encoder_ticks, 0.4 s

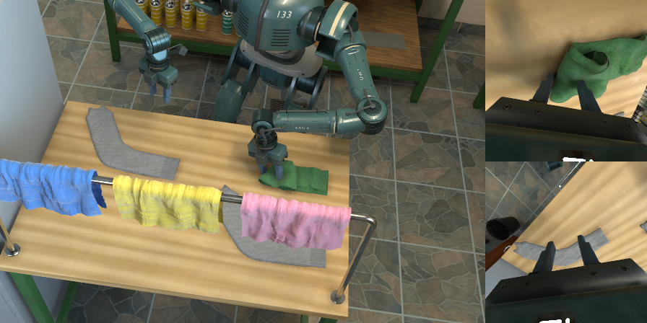R joints 103 44 -93 104 -79 93 -110, 447 -178 974, 0 0 -100, 17 99 0, 44. L joints 81 41 -95 107 74 -95 62, 434 206 820, 2 26 -97, 9 96 26, 46. Torso joints 331. Base. Camera 1440 508 2210, -57 -23 -79, -45 89 7
3225,2545,986,3232,1148,3109,796,44,2972,2514,970,3262,2885,965,2749,46,331,0,0,2048

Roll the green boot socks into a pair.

3225,2544,986,3231,1148,3110,796,44,2977,2503,957,3254,2874,942,2750,42,331,0,0,2048
